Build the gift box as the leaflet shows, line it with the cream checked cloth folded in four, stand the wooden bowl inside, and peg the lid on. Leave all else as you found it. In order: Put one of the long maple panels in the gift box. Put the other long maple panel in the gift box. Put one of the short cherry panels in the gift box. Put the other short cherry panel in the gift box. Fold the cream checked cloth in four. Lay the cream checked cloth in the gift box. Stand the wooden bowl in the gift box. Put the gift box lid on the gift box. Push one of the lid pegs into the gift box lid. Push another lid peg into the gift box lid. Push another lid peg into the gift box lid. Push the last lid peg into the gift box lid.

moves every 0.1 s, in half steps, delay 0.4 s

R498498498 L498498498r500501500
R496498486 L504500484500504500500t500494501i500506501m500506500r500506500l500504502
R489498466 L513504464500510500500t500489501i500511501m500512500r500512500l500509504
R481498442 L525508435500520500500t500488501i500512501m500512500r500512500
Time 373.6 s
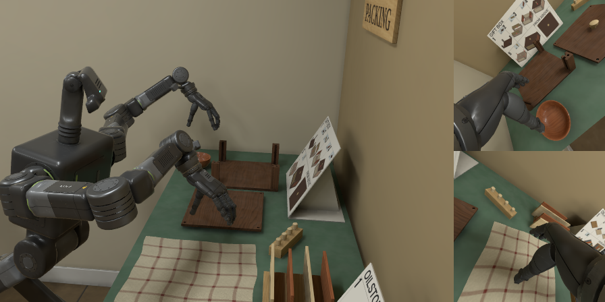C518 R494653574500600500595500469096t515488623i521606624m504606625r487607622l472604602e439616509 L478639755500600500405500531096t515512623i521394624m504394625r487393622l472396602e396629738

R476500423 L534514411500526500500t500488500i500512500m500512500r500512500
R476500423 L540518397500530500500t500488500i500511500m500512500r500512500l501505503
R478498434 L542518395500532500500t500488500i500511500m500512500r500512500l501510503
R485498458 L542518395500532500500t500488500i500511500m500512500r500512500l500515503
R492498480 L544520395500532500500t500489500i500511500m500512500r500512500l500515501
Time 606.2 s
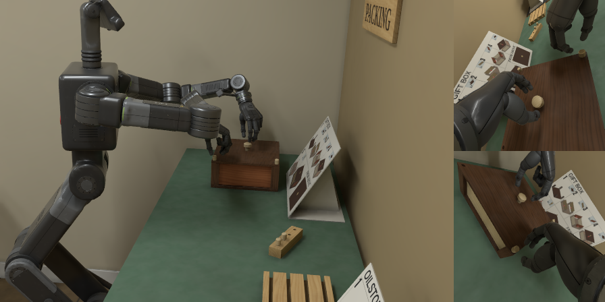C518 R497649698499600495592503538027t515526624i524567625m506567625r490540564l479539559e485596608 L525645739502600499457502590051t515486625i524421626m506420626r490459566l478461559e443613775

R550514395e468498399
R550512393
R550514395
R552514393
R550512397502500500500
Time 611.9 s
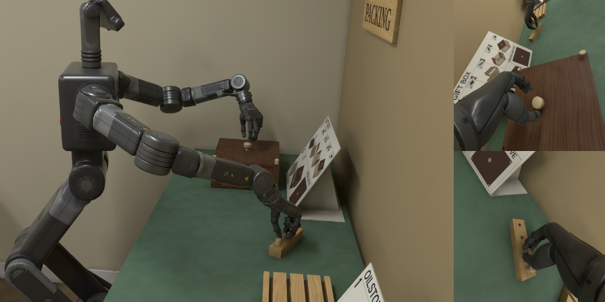C518 R548675591500600500592500538007t515534624i524555625m506558625r491541558l479540553e458600552 L525644739502600499457502590051t515486625i524421626m506420626r490459566l478461559e443618772

Le517524452
Le517518454
hold
hold
hold
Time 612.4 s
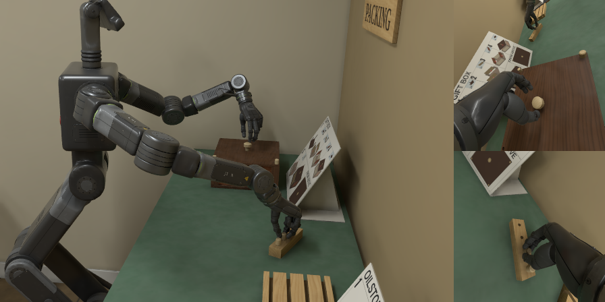C518 R548675591500600500592500538007t515534624i524555625m506558625r490542556l478542551e458599552 L525645739502600499457502590051t515486625i524421626m506420626r490459566l478461559e446626761

R496476502 L474498507500498500500e486518500
R496454504 L446496509500494500500e466538511
R498428506 L414498514500490500500e435548542
R498416516 L394498516500488500500e412542570
R501428550 L384498519500488502500e394526588
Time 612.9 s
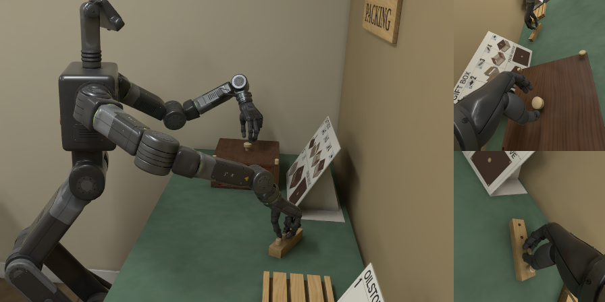C518 R548674591500600500592500538007t515534624i524555625m506558625r490542556l478542551e458599552 L525644739502600499457502590051t515486625i524421626m506420626r490459566l478461559e447630755

R504452586 L380500517500488502500e386512591
R508474608 L382500515498488502500e388510573
R511478612 L380502515498488502500e389516551
R509482612 L380502515498488502500e389518535
R507480610 L380504515498488502500e387516525
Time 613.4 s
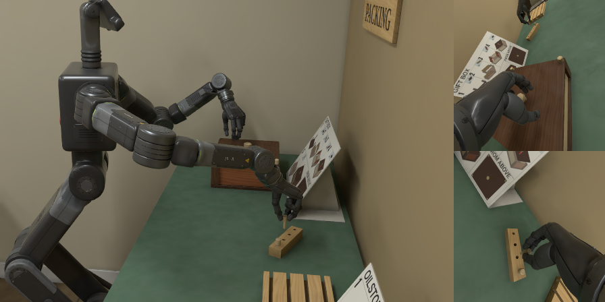C518 R548658597500600500592500538007t515534624i524555625m506558625r490542556l478542551e460593552 L502644743503600500449501586051t515486625i524421626m506420626r490459566l478461559e425639772

R507480610 L384516515500486502500e380516515
R508480608 L388530515500486502500e374518499
R509480610 L392546512500486502500e368522481
R509480610 L398556512498488502500e367524461
R508482608 L406568512500488502500e371524443
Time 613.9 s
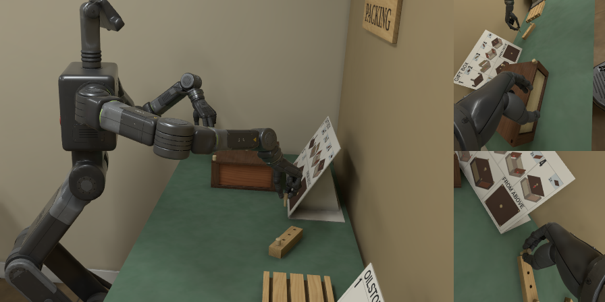C518 R551654622500600500592500538007t515534624i524555625m506558625r490542556l478542551e469593563 L476645746502600500441502580051t515486625i524421626m506420626r490459566l478461559e402642780

R508480604 L410576512500486502500
R506484584 L412578510500486504500
R505488564e517492558 L412578508500488504500
R503492534 L412578508502488502500
L414578508502488500500
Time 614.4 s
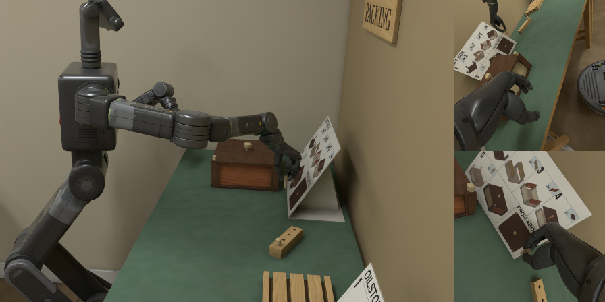C518 R554650650499600500592501538007t515534624i524555625m506558625r490542556l478542551e480591581 L450657750502600500431502573051t515486625i524421626m506420626r490459566l478461559e369648774

L416576510502488502500e418484400
L418574510500488502500e438488399
L432562508500490502500e456488417
L448548505500492502500e467486443
L472526503e481490472
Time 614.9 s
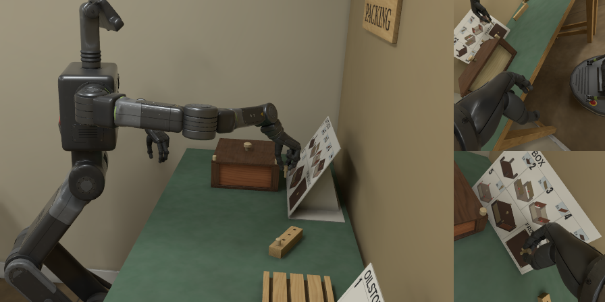C518 R555647664500600500592500538007t515534624i524555625m506558625r490542556l478542551e484590593 L429677754501600500424501565051t515486625i524421626m506420626r490459566l478461559e340648753

L490510500500498500500
hold
hold
hold
hold
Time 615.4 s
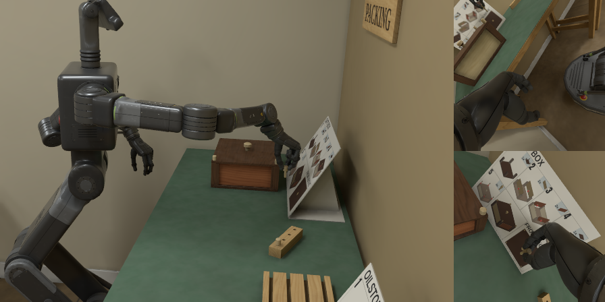C518 R555647663500600500592500538007t515534624i524555625m506558625r490542556l478542551e484590593 L413691756500600500419500558051t515486625i524421626m506420626r490459566l478461559e329644735

hold
R504502498 L504500498
hold
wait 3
B505505508
B515516522
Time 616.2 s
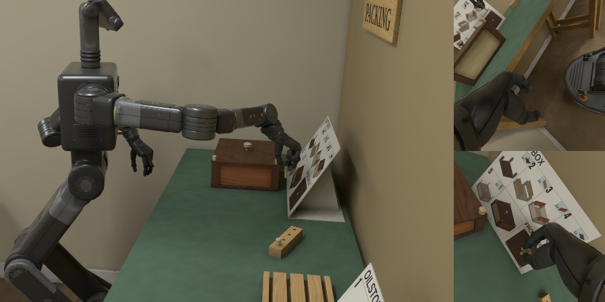C518 R556648663500600500592500538007t515534624i524555625m506558625r490542556l478542551e484590593 L414691756500600500419500558051t515486625i524421626m506420626r490459566l478461559e329645735

B526527538
B533536550
B536540556
B536539555
B532534548
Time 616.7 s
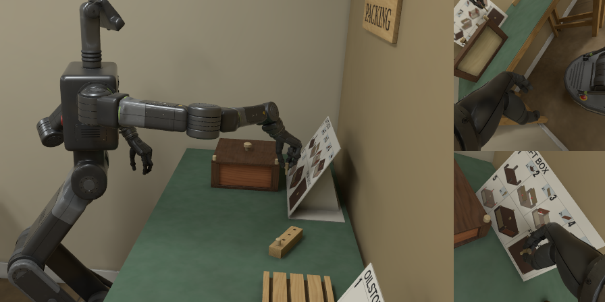C518 R558647673500600501591499542007t515534624i524555625m506558625r490542556l478542551e488590598 L412691760500600501416500555051t515486625i524421626m506420626r490459566l478461559e329645737

B524525536
B513514521
hold
hold
hold
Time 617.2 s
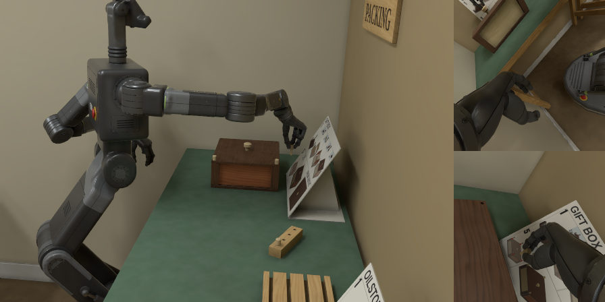C518 R568648735500600499580501560007t515534624i524555625m506558625r490542556l478542551e515590647 L408692789500600499407500536051t515486625i524421626m506420626r490459566l478461559e331645748

hold
hold
hold
hold
hold
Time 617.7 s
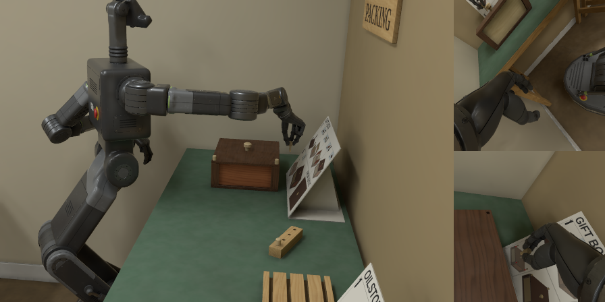C518 R568647735500600500580500561007t515534624i524555625m506558625r490542556l478542551e516590649 L407691788500600500406500535051t515486625i524421626m506420626r490459566l478461559e330645748

Rt500512496m500492496r500501499
hold
hold
R494496518500496500500
R489492540500492500500
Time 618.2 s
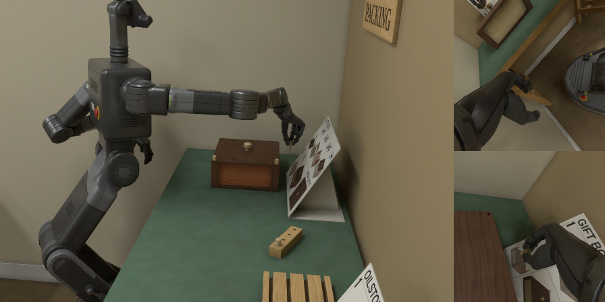C518 R568648736500600500579500561007t515534624i524555625m506558625r490542556l478542551e516590650 L407691789500600500406500535051t515486625i524421626m506420626r490459566l478461559e331645748

R481488564500486500500
R476486581500482500500
R472484591500478500500
R470482595500478500500
R472482591502480500500e478494583
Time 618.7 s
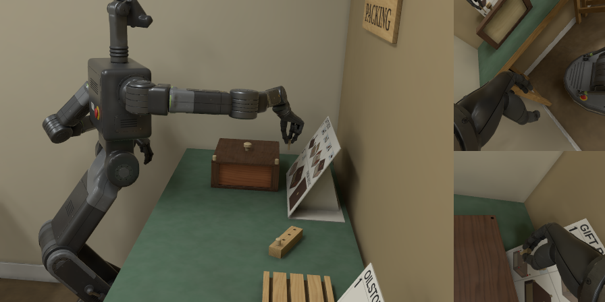C518 R567647741500600500577500564007t515534624i524554625m506558625r490543556l478542551e516590653 L407691789500600500406500535051t515486625i524421626m506420626r490459566l478461559e331645748

R476488581502482500500
R485506554502488498500
R493526526500494500500
R500524504500498500500
R500508500
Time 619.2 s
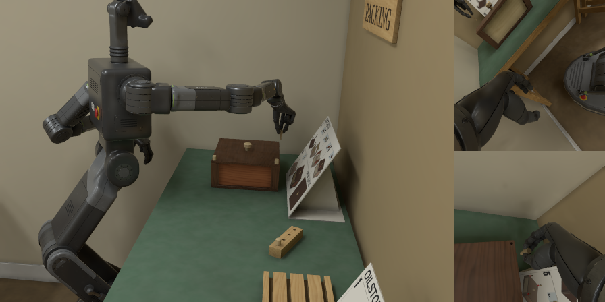C518 R560643764500600500565500576007t515534624i524554625m506558625r490543556l478542551e513591672 L407692789500600500406500535051t515486625i524421626m506420626r490459566l478461559e331645748

hold
hold
hold
R500504506498500502500
R500508512494500504500t502512496i498495498
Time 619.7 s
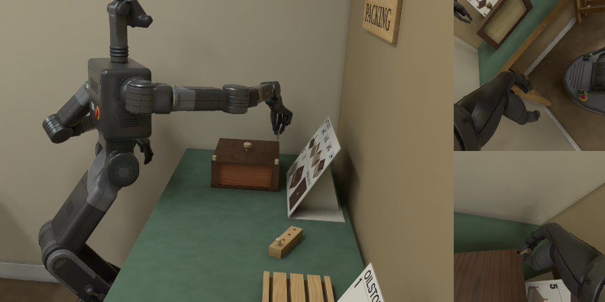C518 R558646770500600500561500579007t515534624i524554625m506558625r490543556l478542551e510593680 L407691789500600500406500535051t515486625i524421626m506420626r490459566l478461559e331645748

R498508510
R498502502498500502500
hold
R502498496
hold
hold
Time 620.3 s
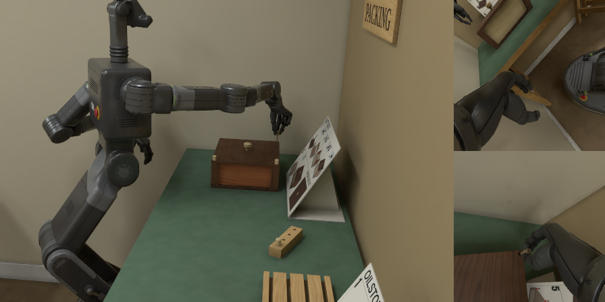C518 R558648772498600497561503579007t515534624i523555625m506558625r490543556l478542551e508593684 L407692789500600500406500535051t515486625i524421626m506420626r490459566l478461559e331645748

hold
R502500500
R502504498502500502500
R502508498
R502510498
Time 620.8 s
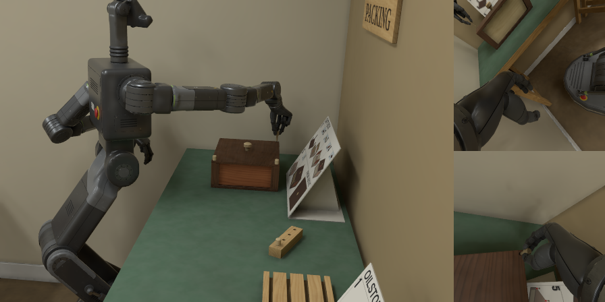C518 R558648771498600497561503579007t515534624i523555625m506558625r490543556l478542551e508593684 L407691789500600500406500535051t515486625i524421626m506420626r490459566l478461559e331645748

R500510498
R500510498
R502510498
R502510498
R502510498
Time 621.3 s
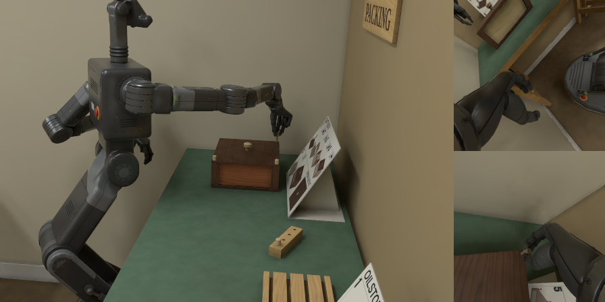C518 R558649771497600498561503579007t515534624i523555625m506558625r490543556l478542551e507595684 L407691789500600500406500535051t515486625i524421626m506420626r490459566l478461559e331645748

R502510498
R502510498
R502510500
R502510500
R500510498
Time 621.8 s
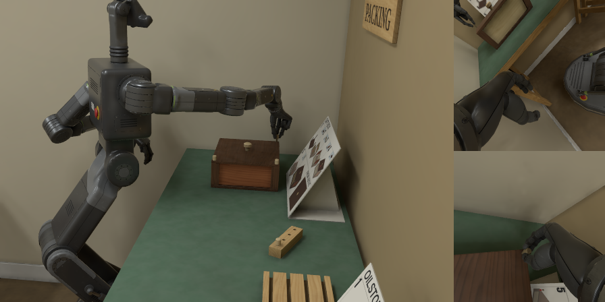C518 R558652771497600498561503579007t515534624i523555625m506558625r490543556l478542551e507596685 L407692789500600500406500535051t515486625i524421626m506420626r490459566l478461559e331645748

R500508498
hold
hold
hold
Rt501510497i500496499m500495498
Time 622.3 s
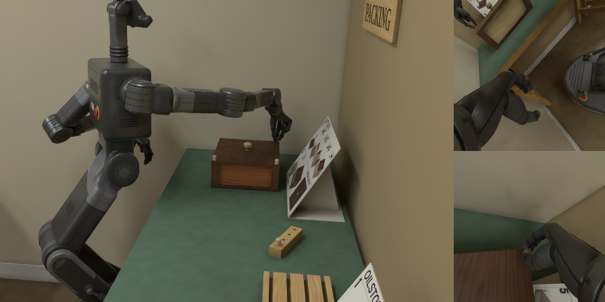C518 R558655771497600498561503579007t515534624i523555625m506558625r490543556l478542551e507598685 L407692789500600500406500535051t515486625i524421626m506420626r490459566l478461559e331645748

Rt500503499i500499499m500498499
Rt500499500i500501500m500501500
Rt500499500m500501500
Rt500498500i499502500m500502500
Rt500498500i499503500m500502500
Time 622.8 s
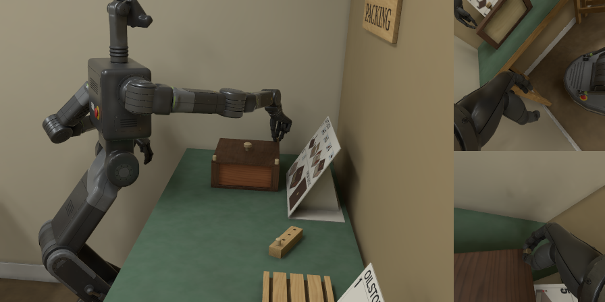C518 R558655771497600498561503579007t515534624i523555625m506558625r490543556l478542551e507598685 L407692789500600500406500535051t515486625i524421626m506420626r490459566l478461559e331645748

Rt500495500i500508500m500506500r500499501l500499501
Ri501508500r500499502l500500503
Rt500498500r500499505l500499504
Rr500499504l501497504
R502496498r500499506l501498505
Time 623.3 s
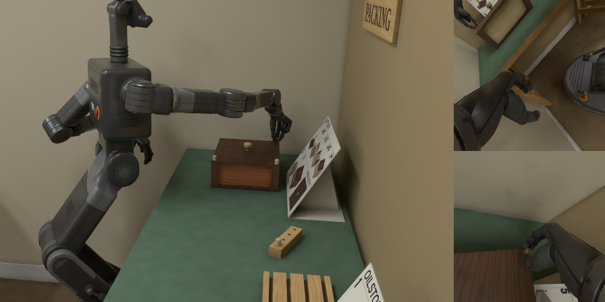C518 R558655771497600498561503579013t515531624i523557625m506560625r490543556l478542551e507598685 L407692789500600500406500535051t515486625i524421626m506420626r490459566l478461559e331645748

R502476498i500501500r500499505
R502454490t500498500i500503500m500502500r500499504
R505448458500496500500r500500502l500500502
R510458420500494500500l500500501e542472403
R514470392500492500500r500500501e543480381
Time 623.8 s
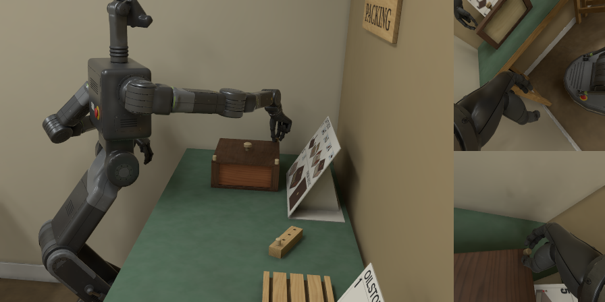C518 R558655771497600498561503579023t515528624i524565625m506566625r490541561l479539556e507598685 L407692789500600500406500535051t515486625i524421626m506420626r490459566l478461559e331645748

R513476384500492500500e533486379
R511480384500490502500e521490381
R509478384500490502500
R509478386500490500500
R511478384500492500500
